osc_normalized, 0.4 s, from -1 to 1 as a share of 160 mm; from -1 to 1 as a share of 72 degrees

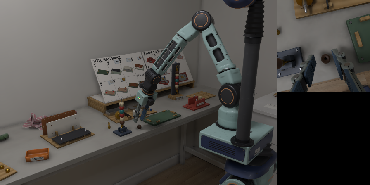R 523 100 66, 40 -5 -92, -13 -99 0, 40. Base. Camera -505 1171 677, 66 -69 -30, -72 -69 -1

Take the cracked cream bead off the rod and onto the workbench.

[0.014, 0.059, 0.508, 0.005, -0.001, 0.029, 0.42, 0.000, 0.000, 0.000]
